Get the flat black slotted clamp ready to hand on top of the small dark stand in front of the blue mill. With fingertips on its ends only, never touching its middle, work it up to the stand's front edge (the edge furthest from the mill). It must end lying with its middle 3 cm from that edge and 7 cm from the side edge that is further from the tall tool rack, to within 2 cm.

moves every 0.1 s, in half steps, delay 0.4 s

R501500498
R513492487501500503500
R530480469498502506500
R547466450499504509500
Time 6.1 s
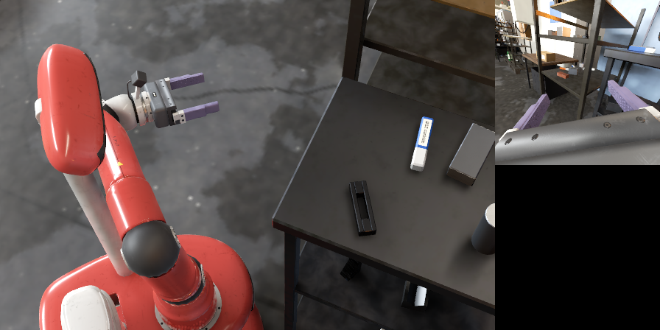C559 R463797473595507532532466411110e441780375

R560456439499506512495
R568450433500506514500
R570450431499508516500e518526440
R570452431501508517500e520526448
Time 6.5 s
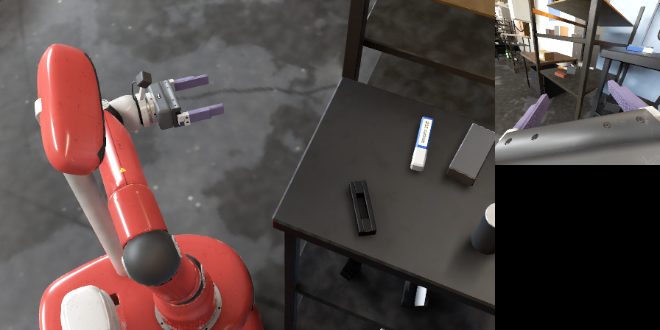C559 R467794469595510531532467411110e442781371

R570454431502508518495e516524453
R570454426503508517500e513522458
R570456426503508517497e510520466
R572460428504508519500e510518473
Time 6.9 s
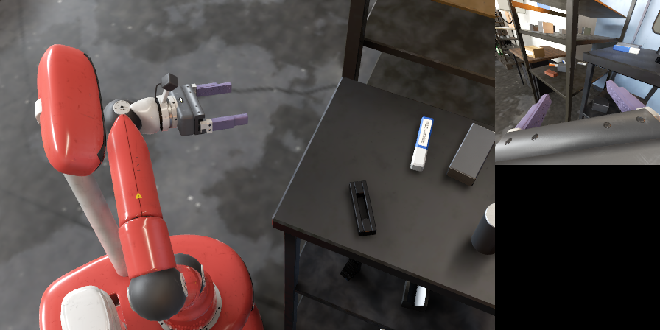C559 R480784455594520526531470410105e445786358

R572462428504510519497e509514479
R571464425506512520500e510510485
R571468425506512520497e509508489
R572474423506512520500e510506492
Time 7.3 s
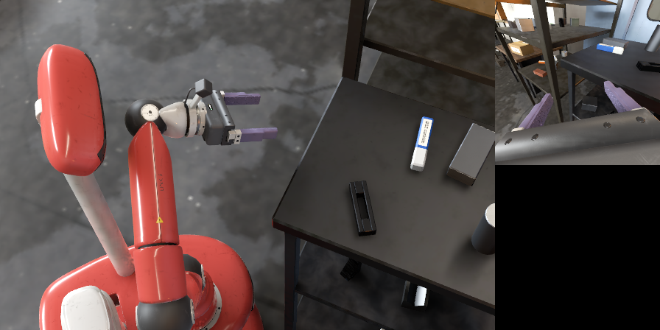C559 R495775441592531522530476408097e448790349

R572478420508512520500e511504495
R572482420510514521500e512502501
R570486419509516523500e513498506
R570492419509516523500e516496508
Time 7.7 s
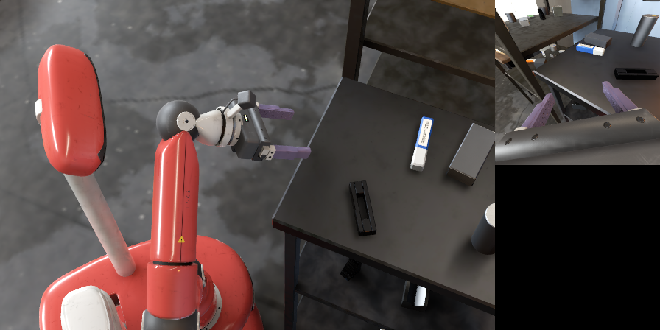C559 R510768425588545516526484405091e450793346

R568498418509516523500e519496510
R560502427507514519500e519500508
R546504444505510511500
R528504465502504504500
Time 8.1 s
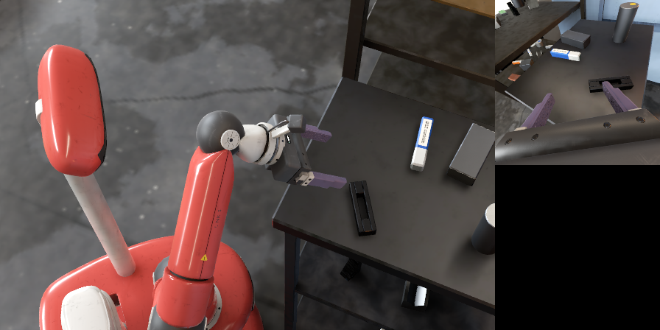C559 R525765408581558511518494402091e453793346

R513502484
hold
R499498502
hold
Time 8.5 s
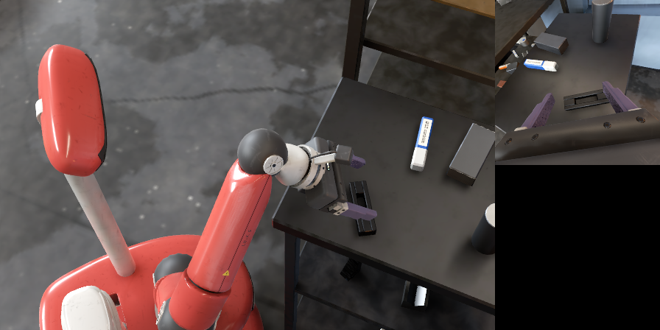C559 R536765394574566508510501401091e457793347

hold
hold
R498498503
hold
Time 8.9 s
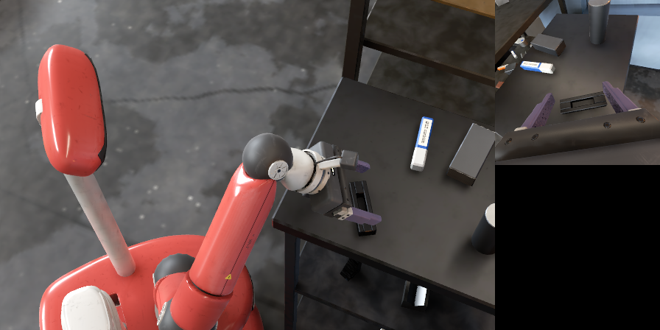C559 R537766393574566508510500401091e457793346

hold
R498498499
hold
R503500499500500500487
R519508500
R534516503
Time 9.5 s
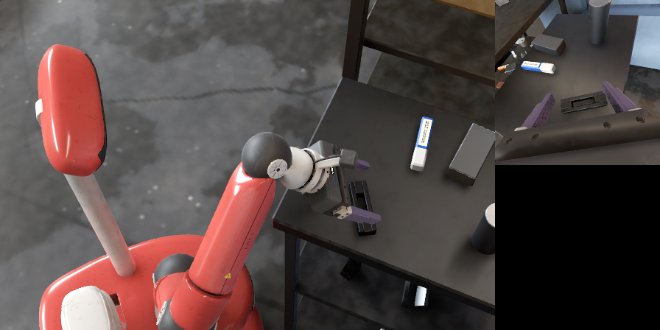C559 R537765393575566508510500401091e457793347

R537528503
R528534502
R513534499
R496526499
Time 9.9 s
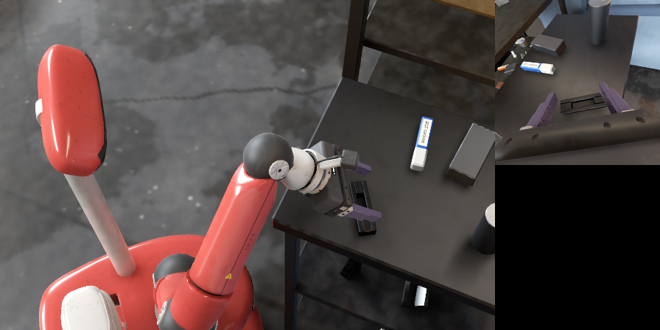C559 R538766393574566508510500401078e457793347

R484516499500504500500e493508486
R475506498500512500500e487500498
R467500500499522502500e475486512
R459500504499528504500
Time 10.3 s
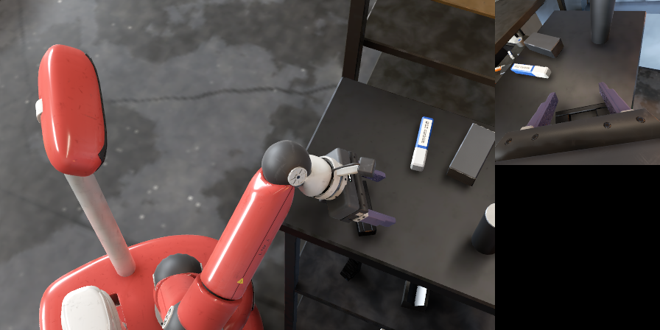C559 R545772393574566508510500401078e459795344

R455500504499532504500
R451500506499534504500
R446500510499536504500
R442500512501536503500e455472542
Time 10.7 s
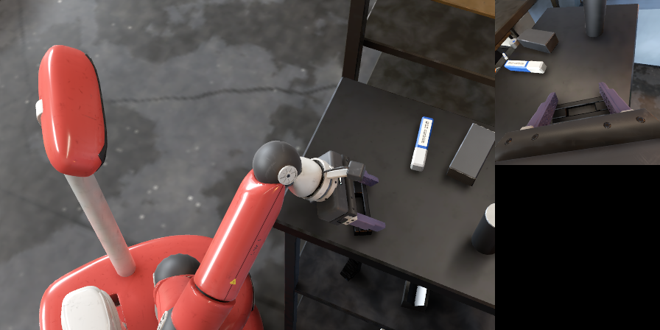C559 R540775393575566502502500400078e456795344

R439500512501532503500e441474545
R441500514501526503500e439478546
R453500512500518500500e450484536
R467500510500510500500e463492523
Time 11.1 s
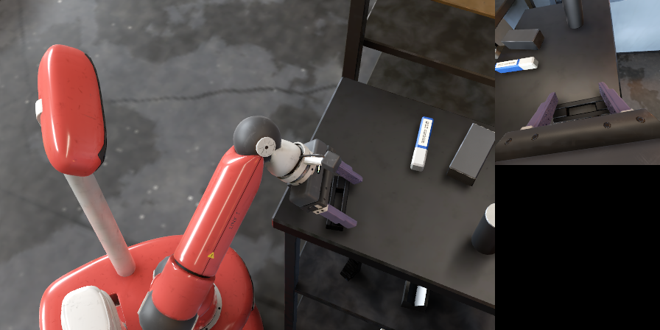C559 R530775394571569484478500402078e448790350

Re480496513
R494500501
hold
hold
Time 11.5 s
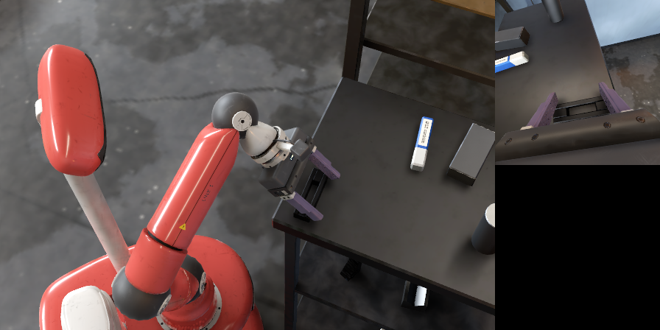C559 R518775397566569471460500409078e436785359

R504478498498500499500
R504456498498500496508
R496434502496500492500
R486424507496500488524
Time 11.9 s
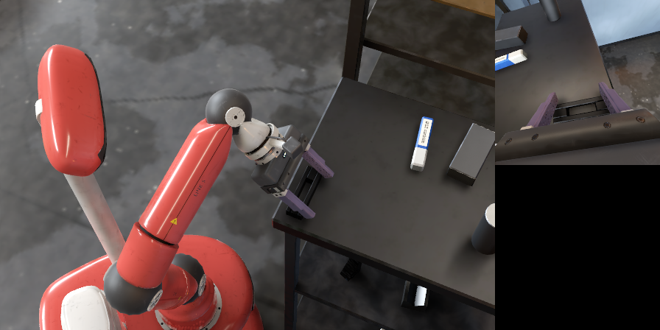C559 R516775398565569470458500409078e434785360

R468428515494500487500e490488534
R455440518493500486510e474490533
R453456520493500488500e468494527
R463472516497500491500e471498519
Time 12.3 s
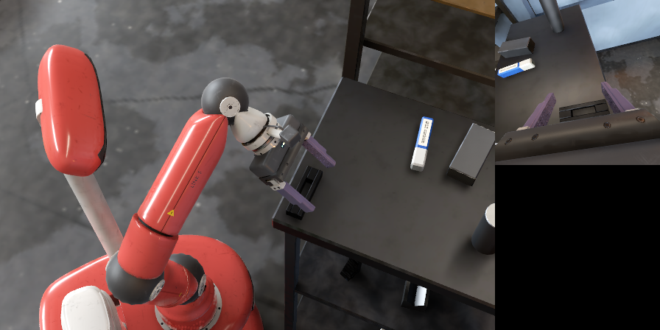C559 R516765398568566469458500409092e435783364

R480488508e482500510
hold
hold
hold
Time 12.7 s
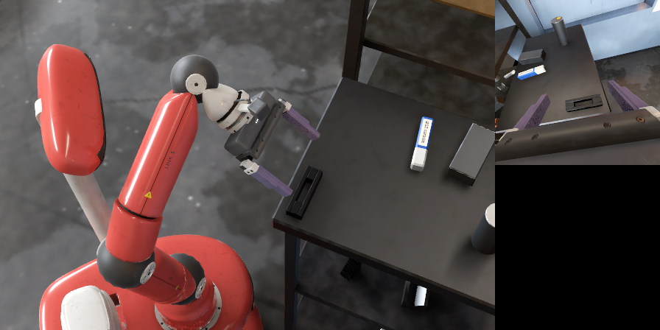C559 R507753402574559466458500409110e430781371

hold
hold
R504500498
hold
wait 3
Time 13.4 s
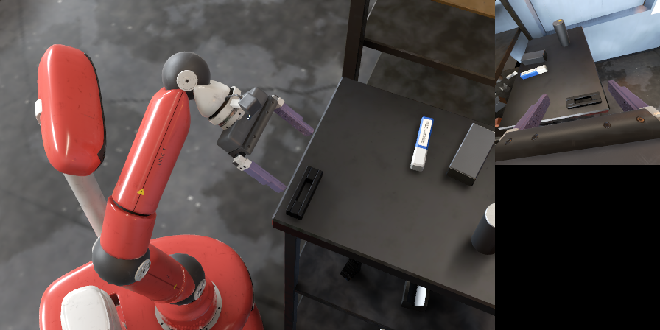C559 R505752403574558466458500409110e428781372

hold
hold
hold
hold
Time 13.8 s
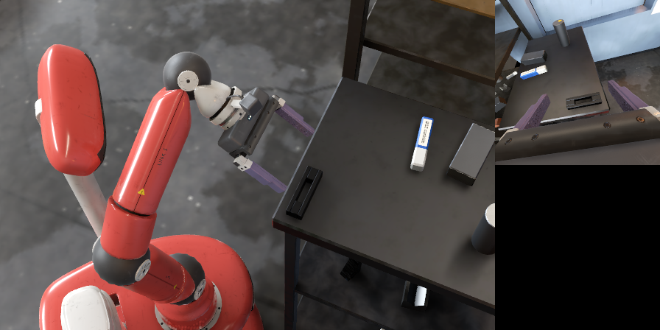C559 R506752402574558466458500409110e428781372

hold
hold
hold
hold
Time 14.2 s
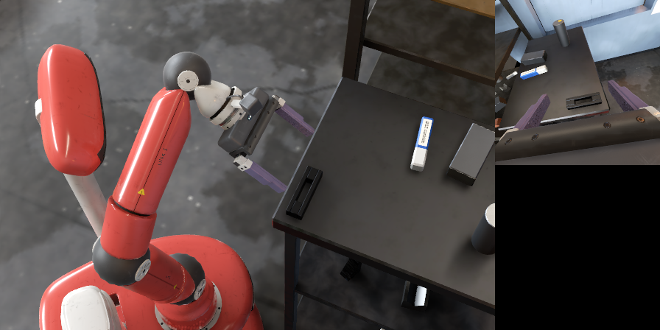C559 R506752402574558466458500409110e428781372

hold
hold
hold
hold
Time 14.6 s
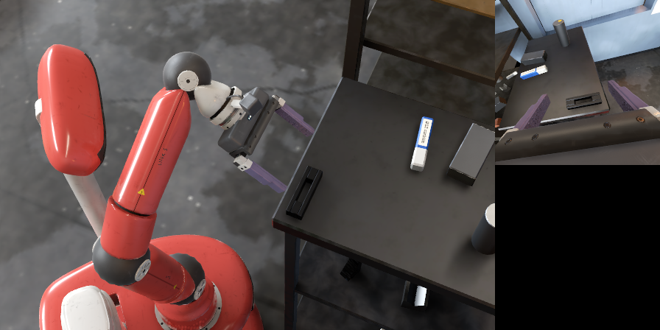C559 R506752402574558466458500409110e428781372

done
